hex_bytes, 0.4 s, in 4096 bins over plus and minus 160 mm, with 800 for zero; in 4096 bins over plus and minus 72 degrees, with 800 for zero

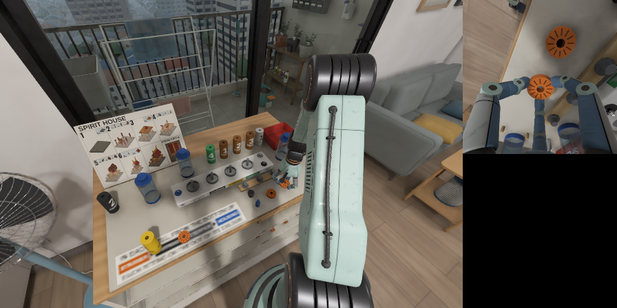R 246 703 516, 0 100 1, -44 -1 90, 37, tips 0 -26 146, 24 14 146, -23 12 146. Base. Camera 749, 0 71 70, 100 0 0

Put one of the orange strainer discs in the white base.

9A8ABD597800800800D7A800800800800800800800800800800800800
